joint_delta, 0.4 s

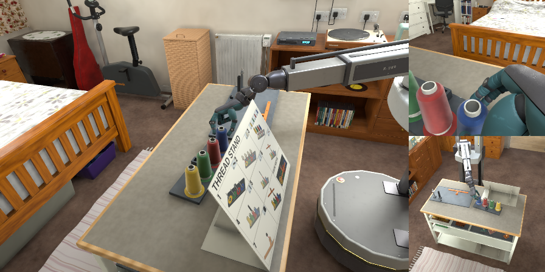R joints -24 86 188 22 -38 22, 765 409 106, -2 60 -80, 100 5 2, 42, tips 15 19 122, 24 75 123, 6 76 123, -8 29 65, -17 31 57. Torso joints 622. Base. Camera 496 1202 703, 32 -74 -59, -94 -34 -8

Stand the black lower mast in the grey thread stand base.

R500500500500500500512t500494500i500506500m500506499r499501505l500501510 B500500500
